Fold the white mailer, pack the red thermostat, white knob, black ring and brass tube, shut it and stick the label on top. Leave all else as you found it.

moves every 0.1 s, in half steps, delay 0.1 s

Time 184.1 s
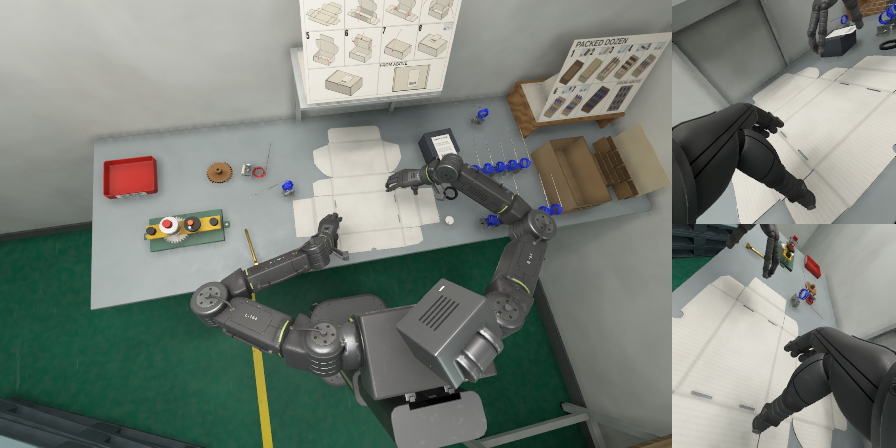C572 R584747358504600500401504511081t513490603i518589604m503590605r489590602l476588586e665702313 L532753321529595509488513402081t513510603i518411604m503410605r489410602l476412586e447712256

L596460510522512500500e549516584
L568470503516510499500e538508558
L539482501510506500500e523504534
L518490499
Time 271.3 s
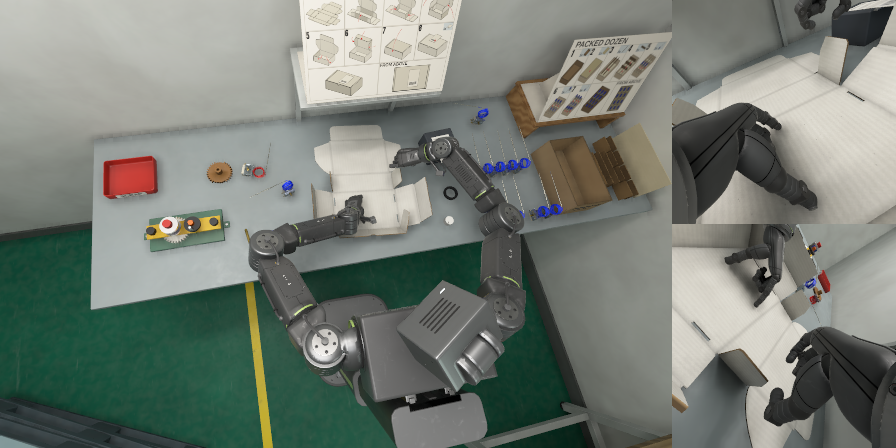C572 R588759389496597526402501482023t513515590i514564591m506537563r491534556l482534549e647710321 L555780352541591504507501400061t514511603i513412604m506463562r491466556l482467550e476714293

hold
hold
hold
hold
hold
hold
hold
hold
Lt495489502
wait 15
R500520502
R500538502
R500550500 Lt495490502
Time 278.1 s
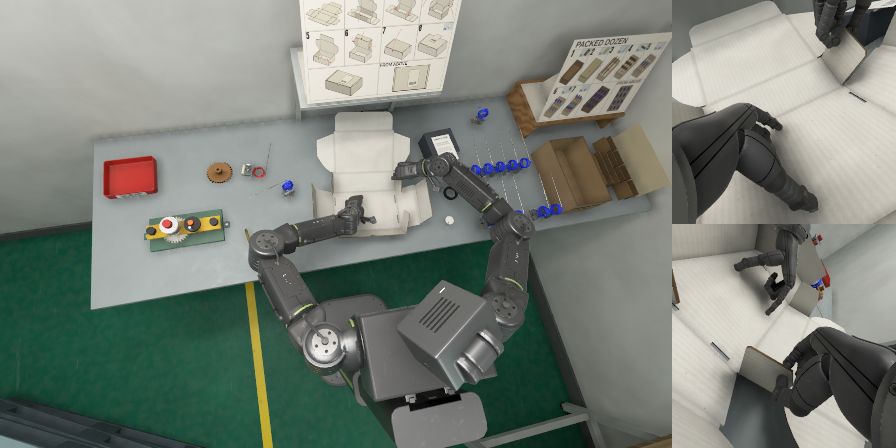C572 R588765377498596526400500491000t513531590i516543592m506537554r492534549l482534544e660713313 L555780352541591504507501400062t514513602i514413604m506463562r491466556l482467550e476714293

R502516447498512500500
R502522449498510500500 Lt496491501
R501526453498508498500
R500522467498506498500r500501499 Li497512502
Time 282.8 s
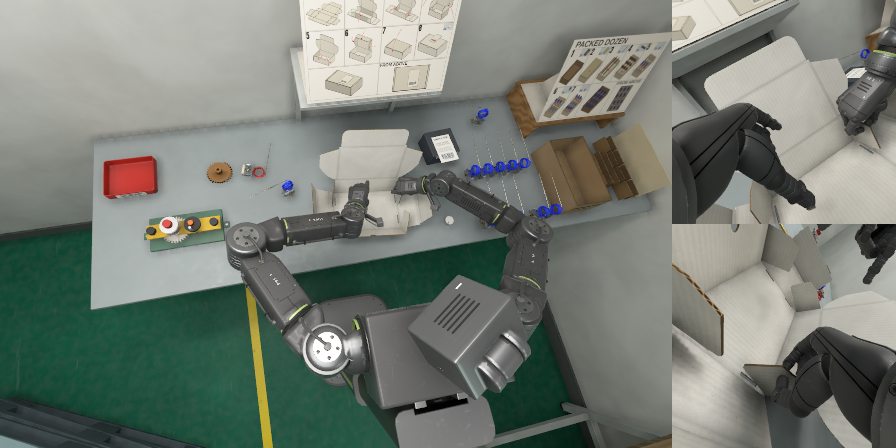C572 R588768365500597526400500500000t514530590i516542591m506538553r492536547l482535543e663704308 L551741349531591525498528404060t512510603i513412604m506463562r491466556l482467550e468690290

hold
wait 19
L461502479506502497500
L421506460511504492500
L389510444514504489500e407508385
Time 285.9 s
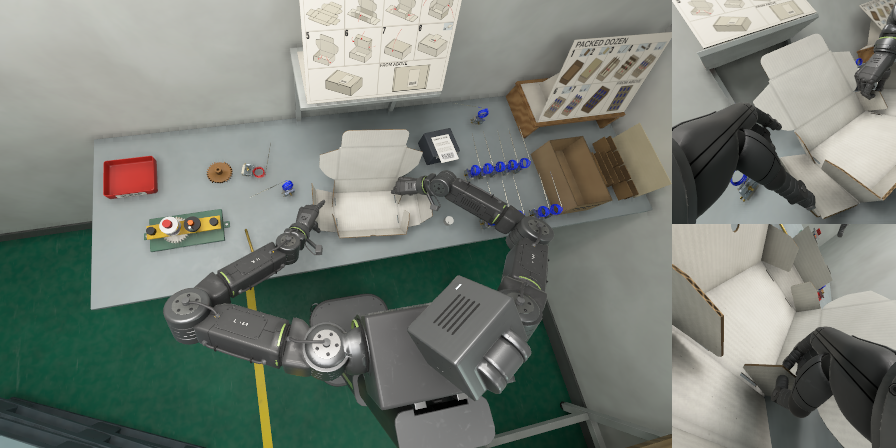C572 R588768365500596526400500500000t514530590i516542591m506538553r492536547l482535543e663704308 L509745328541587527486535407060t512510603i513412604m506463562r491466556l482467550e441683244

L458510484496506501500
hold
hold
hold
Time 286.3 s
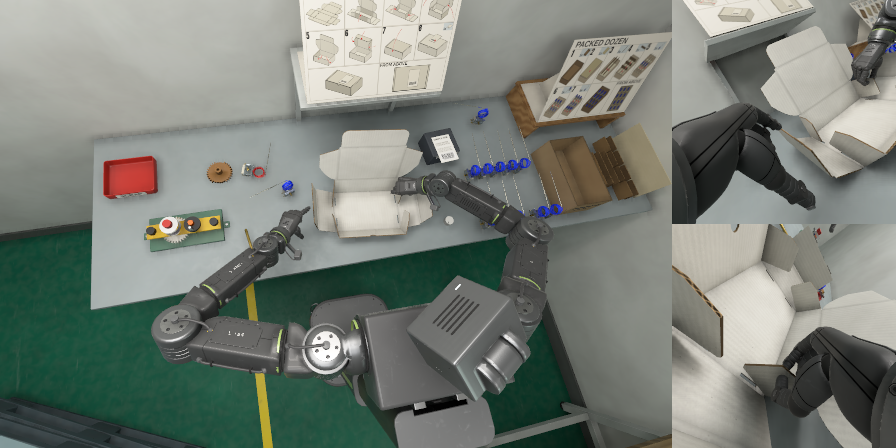C572 R588768365500597526400500500000t514530590i516542591m506538553r492536547l482535543e663704308 L501747326541588523482533407060t512510603i513412604m506463562r491466556l482467550e441681241

hold
hold
hold
L502500502
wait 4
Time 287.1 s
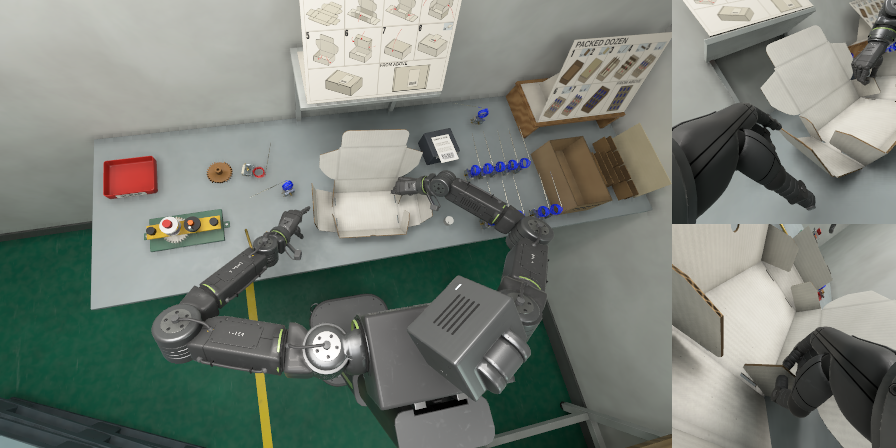C572 R588768365500597526400500500000t514530590i516542591m506538553r492536547l482535543e663704308 L501747326541588523482533407060t512510603i513412604m506463562r491466556l482467550e441681241

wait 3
Lt500502499i501496498m499500503
Lt500509496i502489495m499494517r500499510l500499503
Lt498515492i503484492m498466534r498482534l500496523
Lt500517489i504481488m498437528r497446539l496469538
Lt500512489i503485489m498435510r496426520l491436523
Lt501507493i502489491m502461497r500441499l492435499
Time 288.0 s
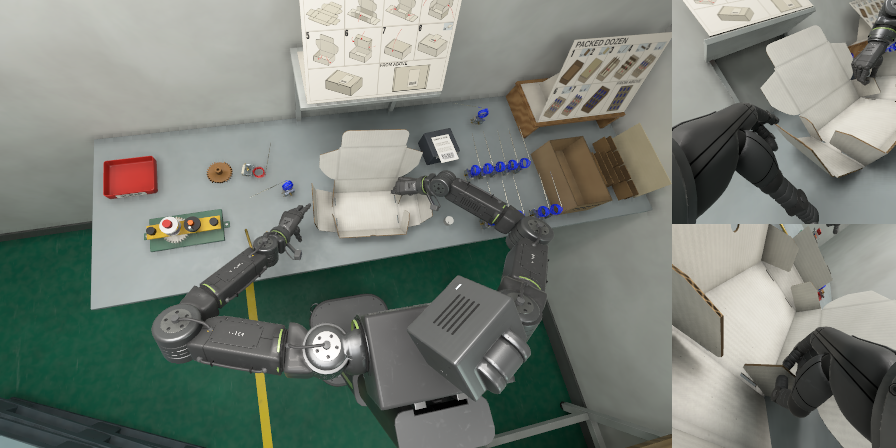C572 R588768365500597526400500500000t514530590i516542591m506538553r492536547l482535543e663704308 L501747326541588523482533407081t512527594i516397597m502419599r489435597l478454584e441681241

Li501493493m501481493l498460485
Li501495494r502490494l501487490
Lm500496498l501495495
Lr500498499l500495495
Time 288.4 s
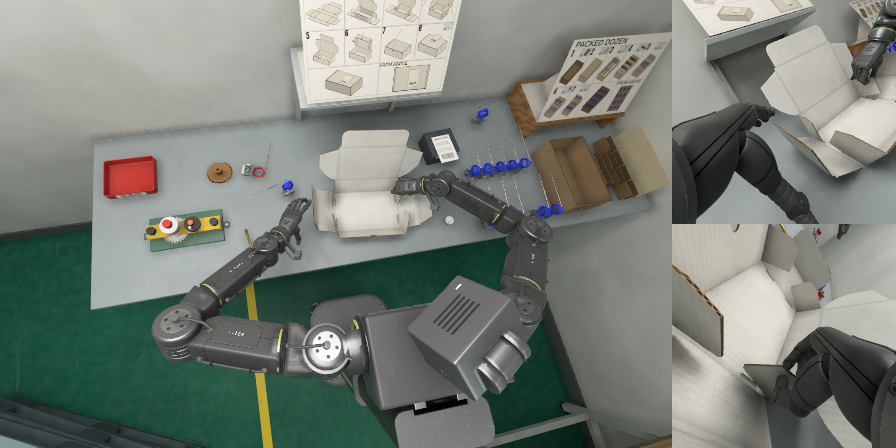C572 R588768365500597526400500500000t514530590i516542591m506538553r492536547l482535543e663704308 L501747326541588523482533407081t512531589i518389591m503390591r490390588l474398574e441681241

L504502499t500498502i500509506m500503502r500502502l501502502
L504518499t500493506i500507505m500505504r500505504l502505505
L504538501t500491507i500507505m500505504r500505504l501503504
L504554501500502500500t500497503i500505504m500505504r500505504l501503503
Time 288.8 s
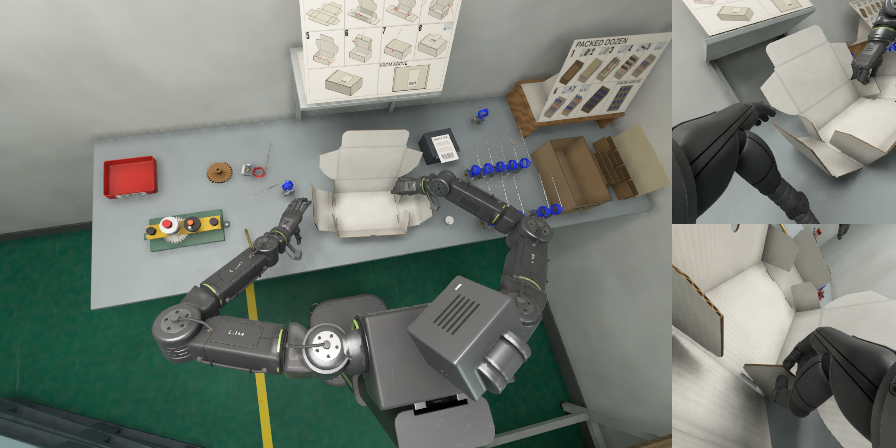C572 R588768365500597526400500500000t514530590i516542591m506538553r492536547l482535543e663704308 L501748326541588523482533407081t512527593i518395594m503393594r490392590l476400576e441683242

L506562501i500504503m500505504r500505504
L506564501t500501499m500504503r500505503
L512562500t500498501
L531548500508492490500e520574490
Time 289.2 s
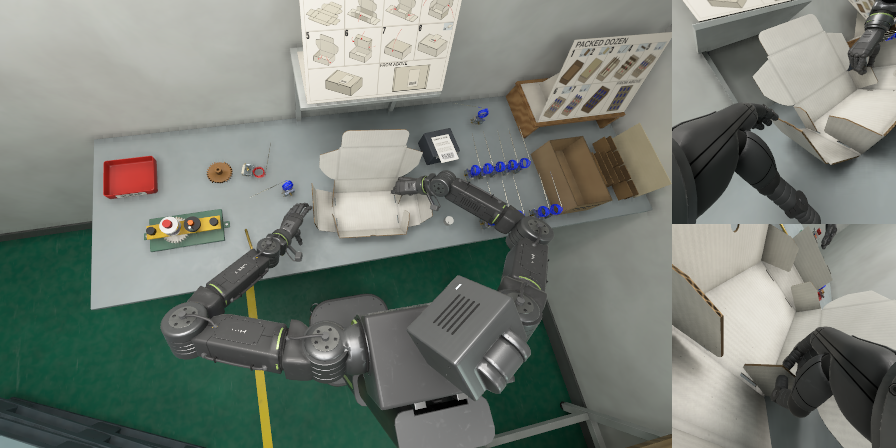C572 R588768365500597526400500500000t514530590i516542591m506538553r492536547l482535543e663704308 L502758326542588523481533407081t513525595i518400597m503398598r490398595l476402578e443691243

L553528502517482481500t500496502i500504502m500502501
L571510501528478474500t500489505i500507503m500504502
L579500499534480475500t501486506i500509504m500505502
L583496496537486483500t500502499i500497498m500499499
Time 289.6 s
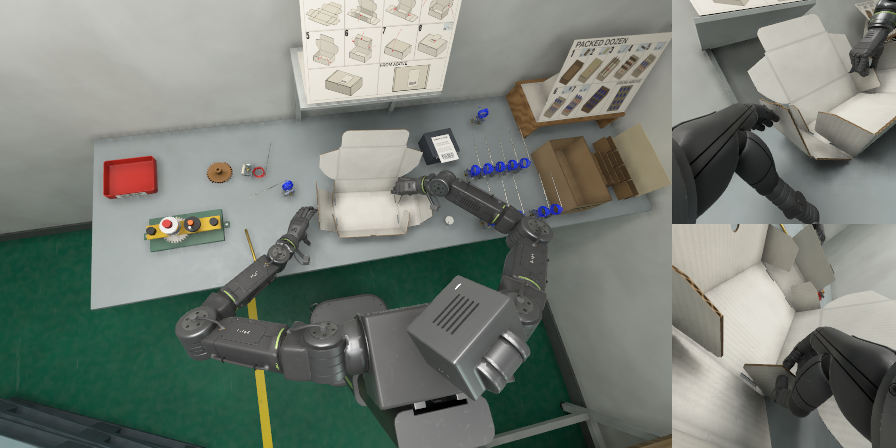C572 R588768365500597526400500500000t514530590i516542591m506538553r492536547l482535543e663704308 L511763327548581534492543410081t513517599i517404599m503401600r490399595l476402578e449708237

L583494496537494491500t500507497i501493497m500497499
L586494500528498497500i501492496
L588496504516498499500i501495498
R505512495 L586498512506490499500
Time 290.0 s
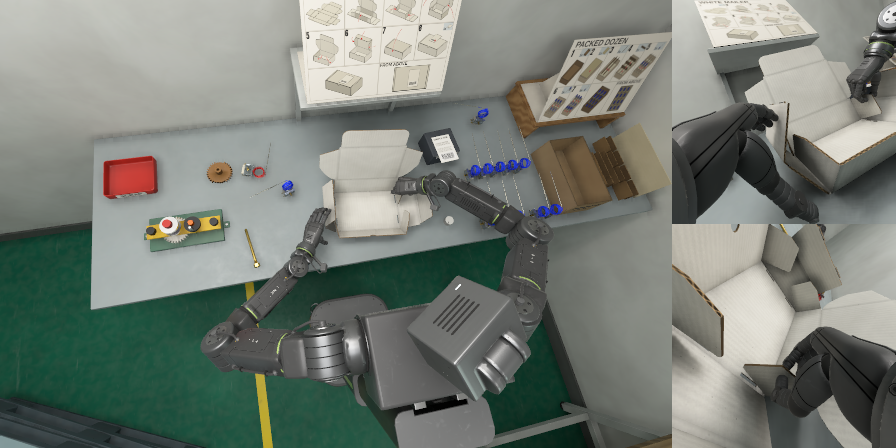C572 R588768365500597526400500500000t514530590i516542591m506538553r492536547l482535543e663704308 L525762327551570550499559419081t513521597i517398597m503399599r490399595l476402578e459723232

R510516486 L578502516498482500500e534536551
R510522480 L558502513494482501500i501501501
R510528476 L534502506i500502501
R508530476 L515502501i500503501
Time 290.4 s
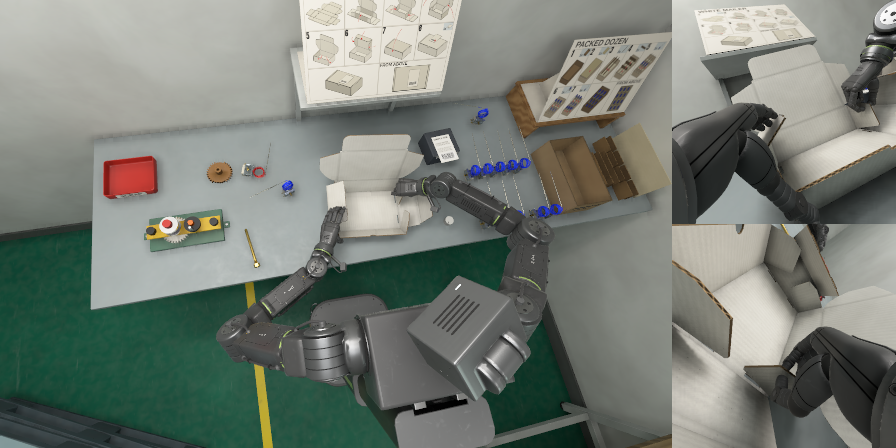C572 R588769364500596526400500500000t514530590i516542591m506538553r492536547l482535543e664704307 L535762329547569554505559420081t513522597i518397596m503399599r490399595l476402578e463727237

R504532481t506518489i504485489
R504530489 Li500502501
R505528495 Li500502501
R505528495t502518489i504484488
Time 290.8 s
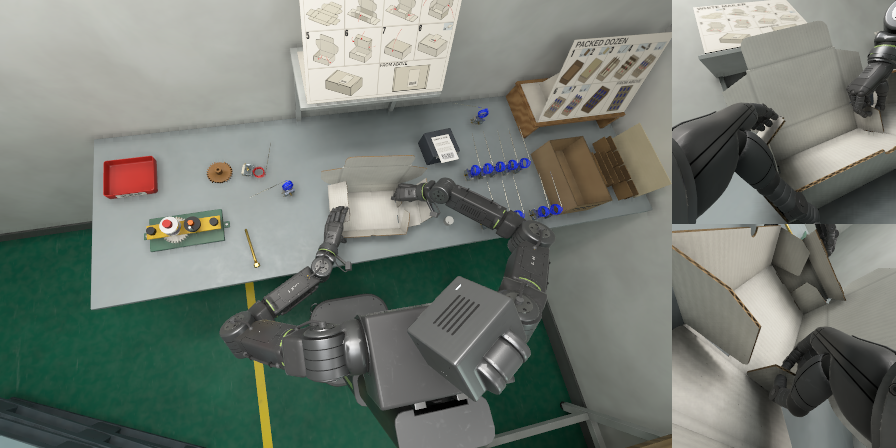C572 R589772361499596527400499500000t516530590i516542590m506539552r492536547l482535543e665705306 L537762330546570554507558419081t513522597i518399597m503399599r490399595l476402578e464728239

Lm501501500
Li500502501
hold
hold
Li499503501m500501500
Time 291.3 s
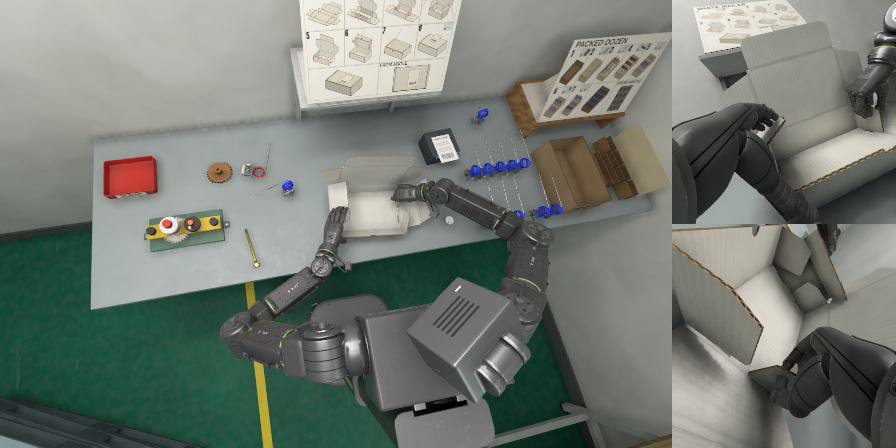C572 R589772361500596527400500500000t514529589i516541590m506539551r492536547l482535543e665705306 L537762329546570554507558419081t513522597i518399597m504399599r490399595l476402578e464728239

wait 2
L500498512496498503500t500499501m500501501r500500501l500501501
L500496522493496507500t500493504i500506504m500507504r500506504l500506505
L500494522492494510500t500490506i501510507m500510507r500510507l500510508
L501494516490492512500t500493504i501505504m500503502r500504503l500504503
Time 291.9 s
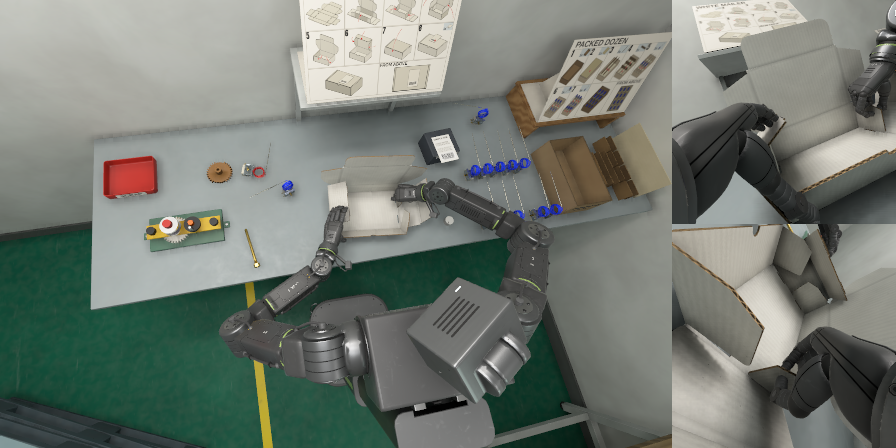C572 R589772361500596527400500500000t514529589i516541590m506539551r492536547l482535543e665705306 L536762331544572554507557418081t513519599i517403599m504403601r490402598l476405581e463727242

L502492510488492512500t500497500i500498498m500497498
L501494508486492513500t500498499i500498497m500498497r500499499
L501494508486494511500t500489503i500505501m500507503r500504502l500502501
L501496506488496510500t500489504i500508503
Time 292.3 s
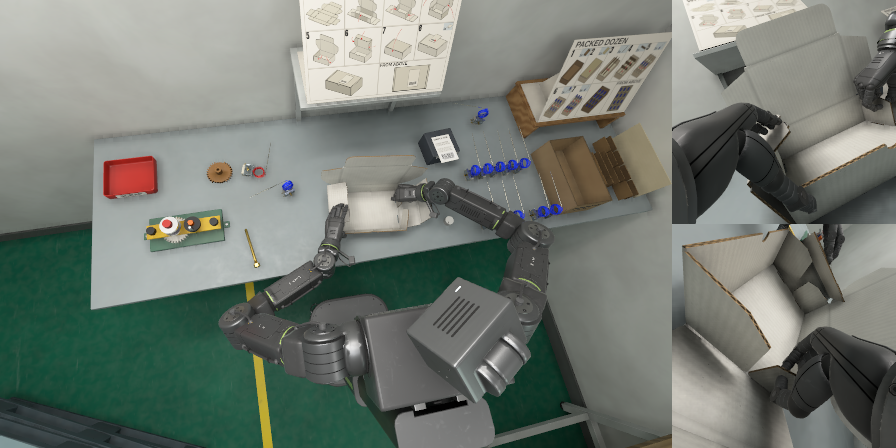C572 R589772361500596527400500500000t514529589i516541590m506539551r492536547l482535543e665705306 L536761333536578551507552415081t513513601i517405601m504404601r490405600l477410584e463726246

Lt500489504i500508504m500507504r500508502l500504503
Lt500491502i500506502
Lt501492502m500504501
L502500502498500500500t501492501i500505501r500502500
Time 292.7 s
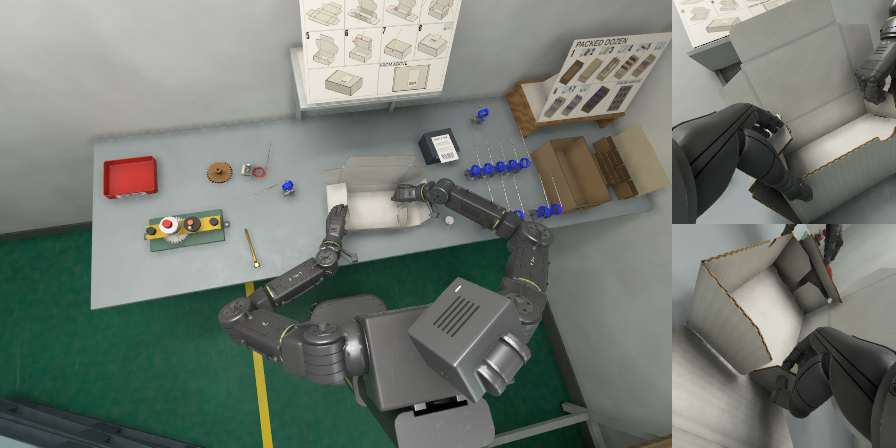C572 R589772361500596527400500500000t514529589i516541590m506539551r492536547l482535543e665705306 L536760333533581548506549413078t512502605i517412604m504411605r490413602l477415587e462725248

Lt501487502i500510503m500509500r500506500l500503502
Lr500507500l500504502
Lt500493501i500507502m500506500l500504502
Lt500502499i500501500m500501500l500503501
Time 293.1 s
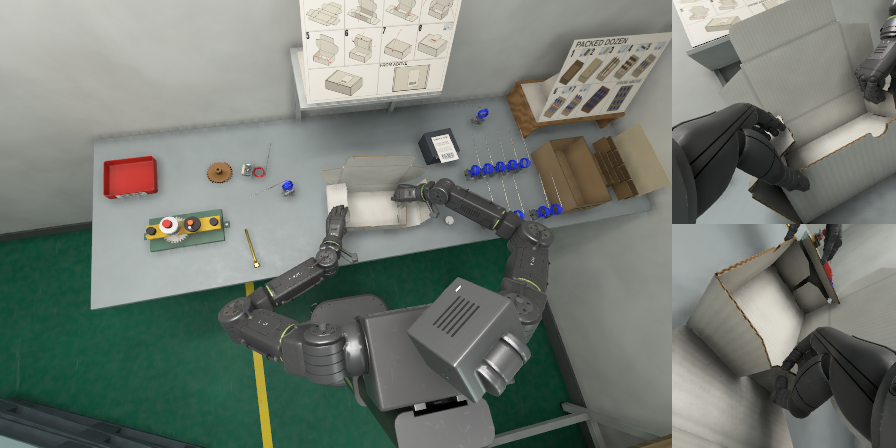C572 R589772361500596527400500500000t514529589i516541590m506539551r492536547l482535543e665705306 L536760333533582548506549413062t513494607i517419607m504419605r490419602l477419589e462725248

hold
L501500506496498503500
L501500508491496508500t500498500i500502500m500501500r500502500
L504500511488496510500t500495500i500503500m500502500l499498500
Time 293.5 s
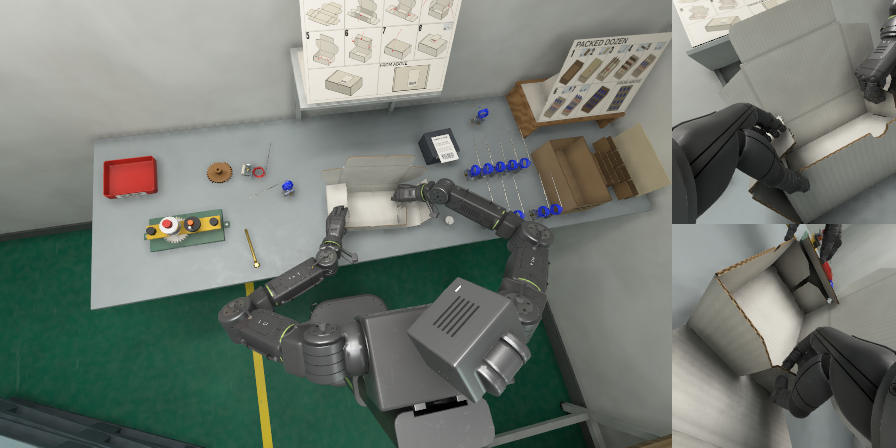C572 R589772361500596527400500500000t514529589i516541590m506539551r492536547l482535543e665705306 L536760333532582547506548413065t513497606i517419606m504420605r490421602l477423591e462725249

L505502513486496513500i500503500
L504502511486496513500t500495500r500502500l500499500
L502502512486496511500t500495500i500502500m500502500l500501500
L502504510486496511500t500495500i500502500r499502500
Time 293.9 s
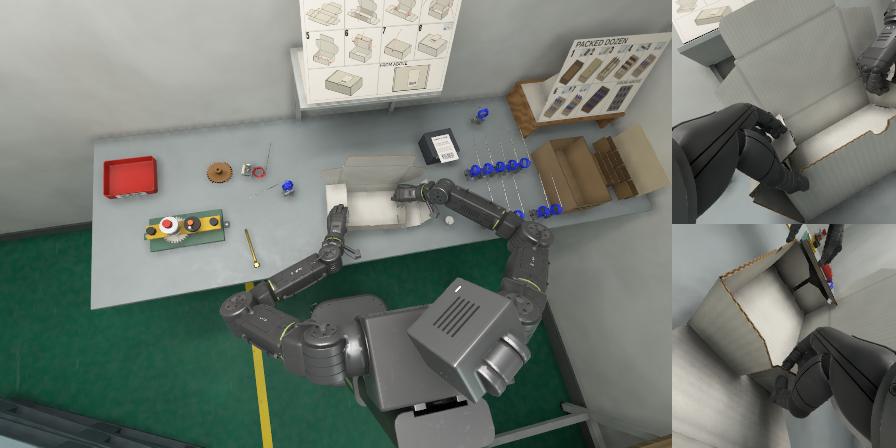C572 R589772361500596527400500500000t514529589i516541590m506539551r492536547l482535543e665705306 L536760334525587542505542409061t513495606i517422606m504421605r490423602l477422591e463724254

L501510508488496514500
L501514506489496516500t500494500i500501500m500502500r500502500l500499500
L501516506487496519500i500502500e512498528
L499518506487496519500r500502500l499499500
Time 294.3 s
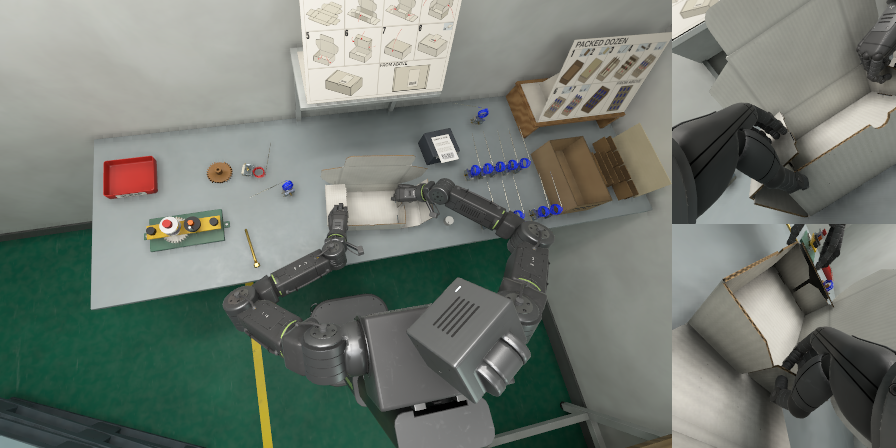C572 R589772361500596527400500500000t514529590i516541590m506539551r492536547l482535543e665705306 L535762335517591536505536407057t513493606i517424606m504422605r489425602l477425592e465724258

L499518506487496519500t500495500m500503500
L499516504491496516500i500501500l500501500
Lt500495499i500502499r500501500
Lt499496500i500501500l500501500
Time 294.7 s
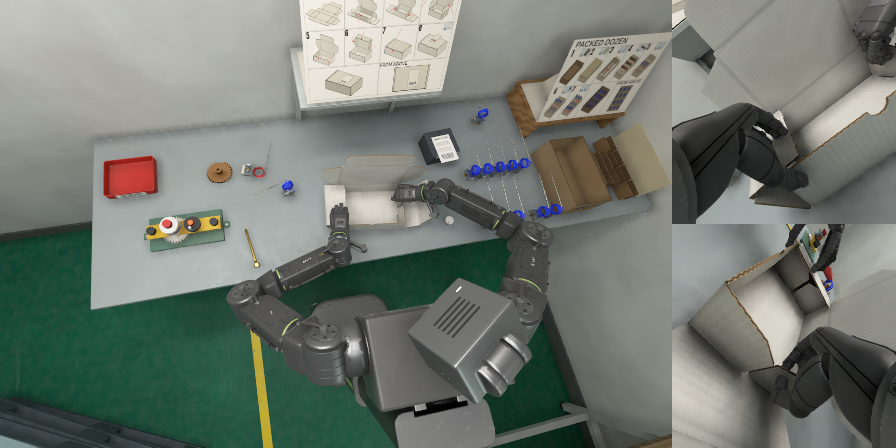C572 R589772361500596527400500500000t514530590i516541590m506539551r492536547l482535543e664705306 L535763335508594532503532405056t514492605i517425606m504422605r489426602l477426592e467724261

L499512504496500503500t499498500i500501500m499504501r500502500l500501500
Lt499500500r500502500l500502500
Lt499501500i500500499m499503501
Lt499502500i500499500
L499514504r500501500
L499516504t499501499
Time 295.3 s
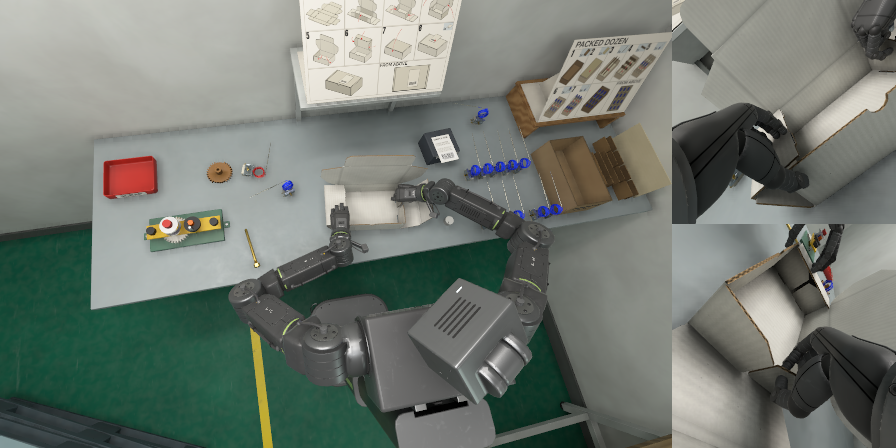C572 R589772361500596527400500500000t514530590i516541590m506539551r492536547l482535543e664705306 L535763335506595532503532405058t514494605i518424605m505423604r489429602l477428592e467724261

Lt499503499i500499500m499500501r500493500l500497500
Ll500493498
hold
Lt500503500i500499500m499500501
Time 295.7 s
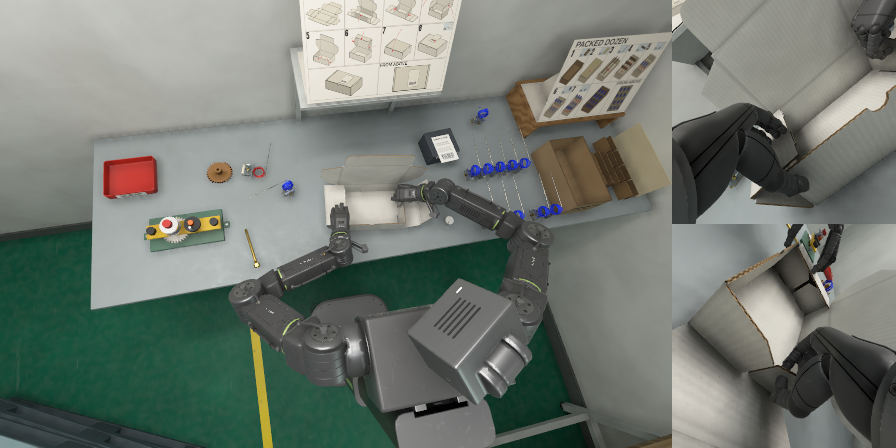C572 R589772361500596527400500500000t514530590i516541590m506539551r492536547l482535543e664705306 L535764335506594532503532405062t513497604i518423605m504421604r489422602l477422590e467725261

Li500499500
Lm498502502
Li500499500
R501502504500500500500 L501502504500500500500
L501502504m499504502
hold
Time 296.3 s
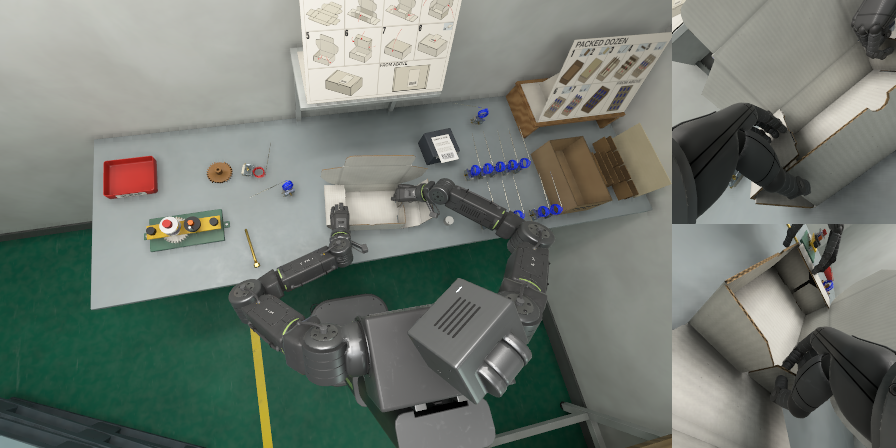C572 R589772361500596526400500500000t514530590i516541591m506539551r492536547l482535543e664705306 L535763336506594533502533406065t513499604i518422605m503421605r489422602l477421590e467725261

Lm499503501
Li500501500
hold
hold
R502510498 L498512498494498499500m500502500
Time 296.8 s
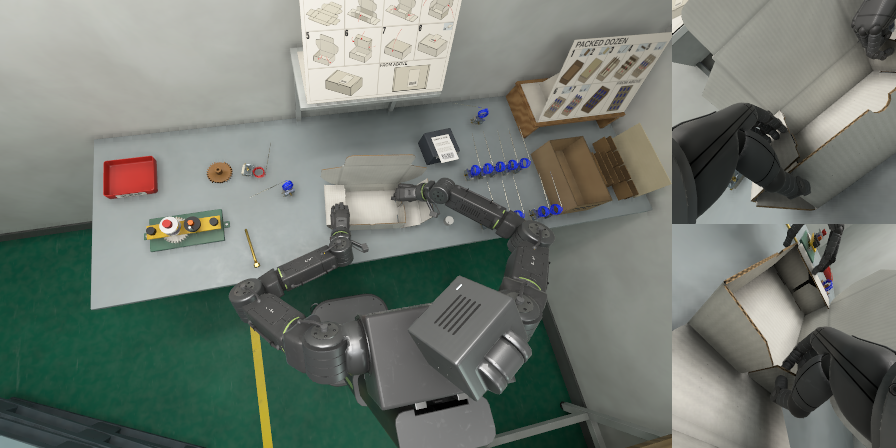C572 R589772361500596527400500500000t514530590i516541591m506539551r492536547l482535543e665705306 L535763336506594533502533406065t513499604i518422605m503422606r489422602l477421590e467725261

R506518497 L497520496491498498500
R505522495498500500500 L497522496489498498500
L497522496
Lm499506502
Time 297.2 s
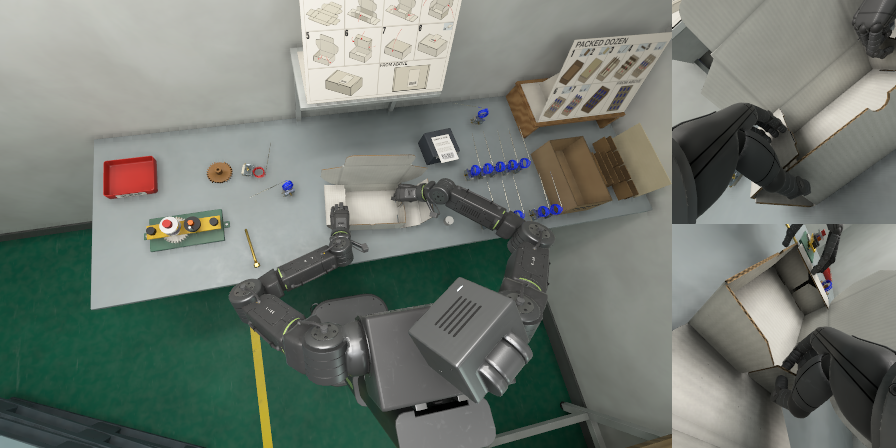C572 R589772361499596527400499500000t514530590i516541591m506539551r492536547l482535543e664706306 L535764335506595531503531405067t513499604i518421605m504418604r489422602l477421590e467725261

R504520497
Lm499508502
Li499503500m499509502
R501502504500500500500 Lm499510502
Li499504500m498511502
Lm498511503
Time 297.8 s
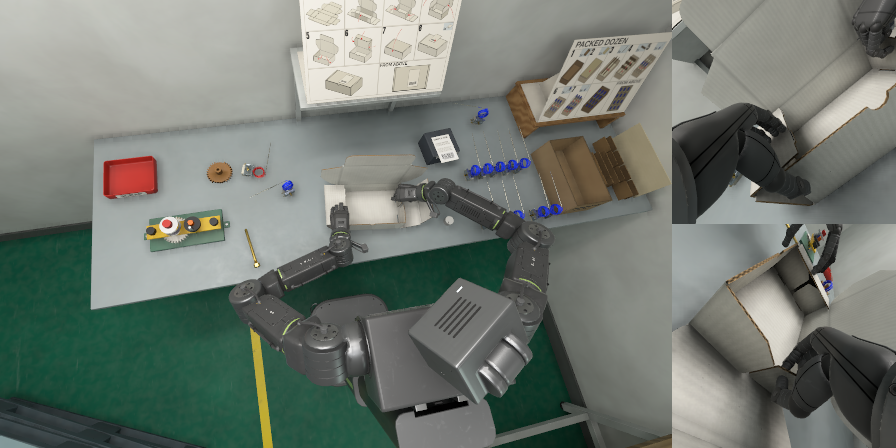C572 R589772361499596527400500500000t514530590i516541591m506539551r492536547l482535543e664706306 L535764335506595532503532405067t513499604i517421605m504418604r489422602l477421590e467725261

Lm498512503
R498502502 Li500503501m499512503
Lm499513502
hold
Lm499514501
R498500502
Lm499515501
Li501501500
Lm499516501
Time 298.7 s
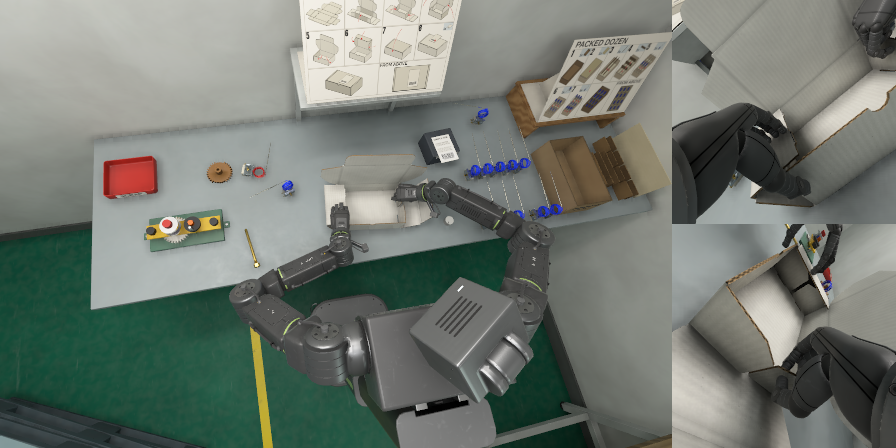C572 R589772361499596527400499500000t514530590i516541592m506539552r492536547l482535543e665706306 L535764336505595532503532405065t513499604i518423605m503420605r489422602l477421590e467725261

Rt503517490
Rt502509496i502492495
Rt500499500i500500501 Lm499517501
R498502502i500501500
Rt500498500i500502500 Li501500500
Rt500498500i499503500 Lm499518501
Rt500497500i499504500
Rt500491501i498512500m500498503r500500501l500500502 Li500499500
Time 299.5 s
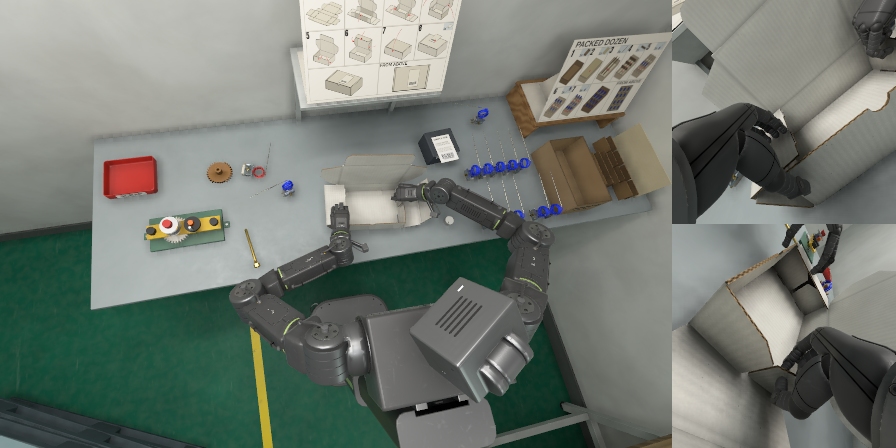C572 R589772361499596527400499500001t513528590i516543592m506538552r492536547l482535543e665706306 L535764336505594532503532405065t513499604i518423605m503420605r489422602l477421590e467725261

Rt500488501i498516500m499498508r500498505l500499503 Lm499519500
Rt499487500i498516499m499497509r500499504l501498505 Li499499500
Rt500493499m499500511l500499503
Rt500498500m500501510r500499503l500500503 Lm499520500
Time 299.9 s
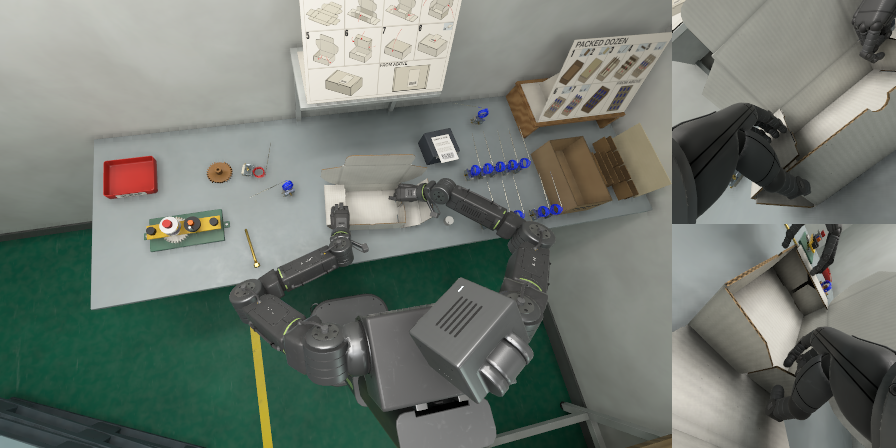C572 R589772361499596527400499500019t513516591i514559592m505536555r492534551l482534546e665705306 L535763336505594532503532405066t513499604i518422605m503420605r489422602l477421590e467725261

Rt501501500m500502510l500500501 L496522501491498498500m499520499
R502490502m500503510r500499503l500500501 Lm499521499
R506458497t500501500m499503510l500500501
R517426493m499503509 Lm499521499
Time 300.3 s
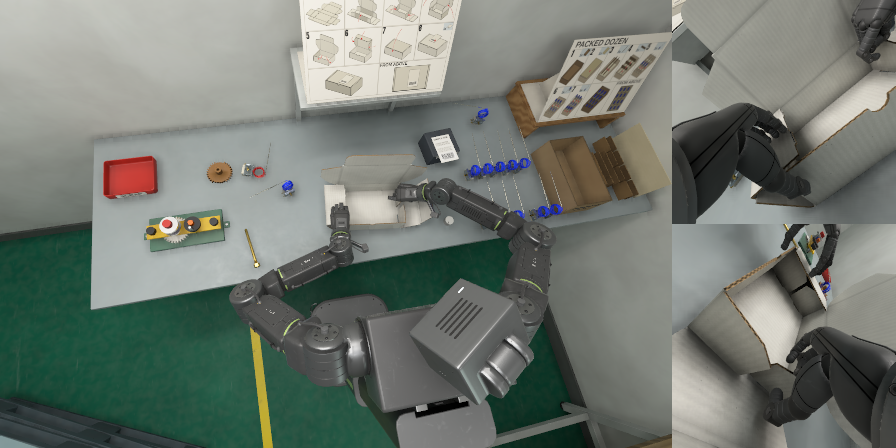C572 R589770360499596527400499500023t514514591i513564591m505537563r492533554l482533548e666704305 L535764336506594533503532405066t513499604i518422605m503420605r489422602l477421590e467725261

R532400488m500500501l501500501
R558400485492504501500m500499498r500500501 Lm500520499
R582416482487506505500m500499497 L497522493
R599440485478512510500m500499495 Lm499519500
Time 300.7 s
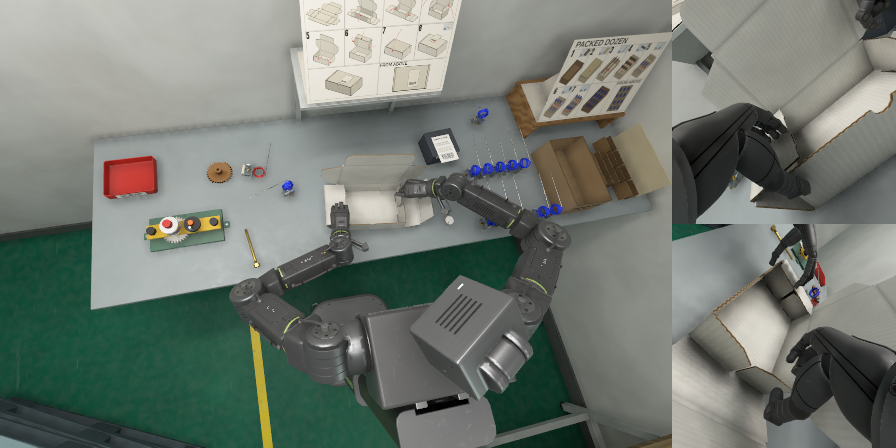C572 R596755359499597525400499501023t513515591i513564591m505537567r492533555l482533550e675696301 L535764336506594533503532405065t513499604i518422605m503422605r489422602l477421590e467725261

R608466488470514516500
R610482489465518519500 Lm499520500
R608492492463520519500
R607494494463520519500
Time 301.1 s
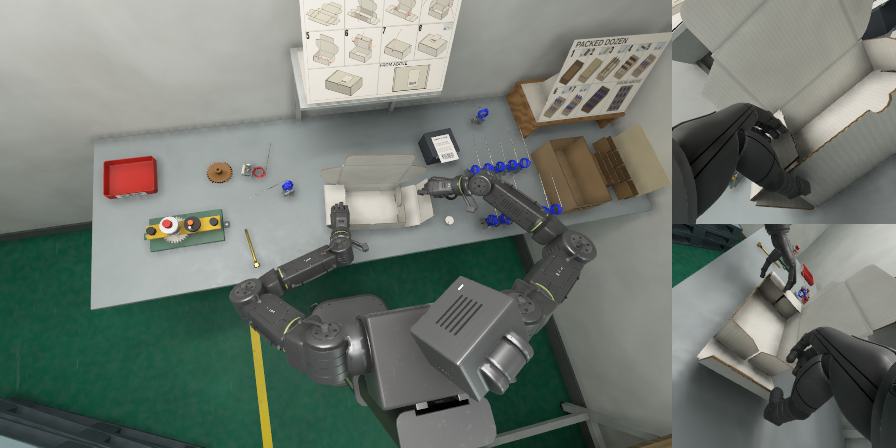C572 R613750356492599510401491510023t513515591i513564591m505537562r492533556l482533550e683692293 L535763336505594532503532405065t513499604i517422605m503421605r489422602l477421590e467725261

R606496492463520519500
R586496494470516516500
R552496496
R520498498493504505500
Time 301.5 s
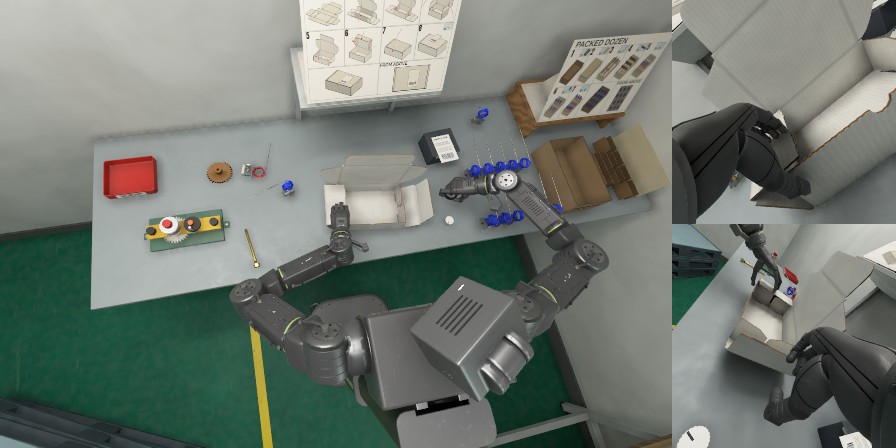C572 R628749354482598494404484522023t513515591i513564591m505537562r492533556l482533550e685690289 L535763336505594533503532405065t513499604i517422605m503421605r489422602l477421590e467725261

hold
hold
Lm500521500
Ri500500501
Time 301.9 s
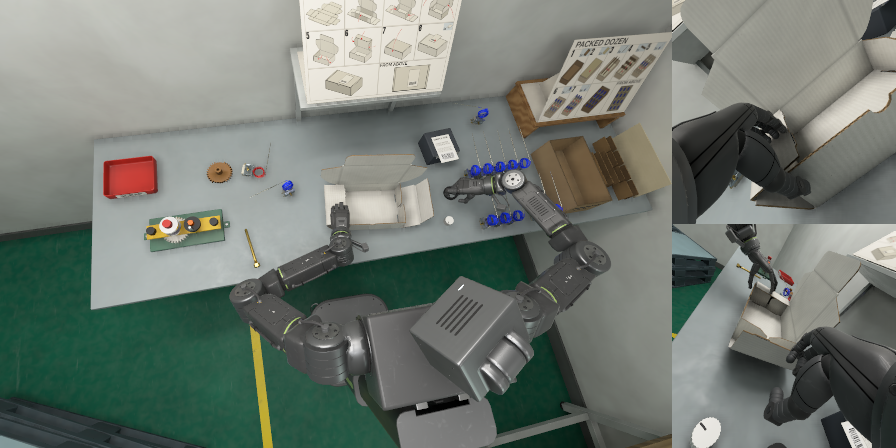C572 R631749354480597491405482524023t513515591i513564591m505537562r492533556l482533550e686690288 L535763336505594533503532405065t513499604i517422605m503421605r489422602l477421590e467725261

Rt500498504i500503506m500500505r500500501
Rt501491510i501512512m499503519r499499513l501498506
Rt500482513i502520512m499522537r498508534l500501524
Rt501478508i503518507m499542536r496538544l497522539 Lm500522499
Rt500484502i503511501m500549522r498551532l492550531
